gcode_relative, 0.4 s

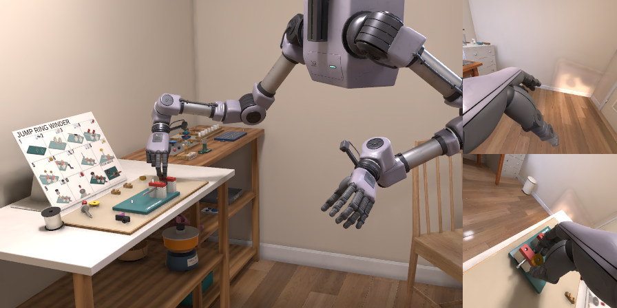R 498 -382 93, 0 -1 -100, 36 93 0, 31, tips 15 24 124, 23 70 126, 5 70 125, -11 40 66, -27 38 60. L 243 363 164, 72 -6 -69, -24 -95 -17, 96, tips 15 12 123, 26 -105 124, 5 -106 125, -16 -106 122, -40 -102 103. Base. Camera 855 1495 619, -30 -92 -24, -95 31 -2

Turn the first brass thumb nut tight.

T1 G91 G1 X-1.2 Y-0.7 Z-2.1 A0.5 B0.2 C34.1 S31.1
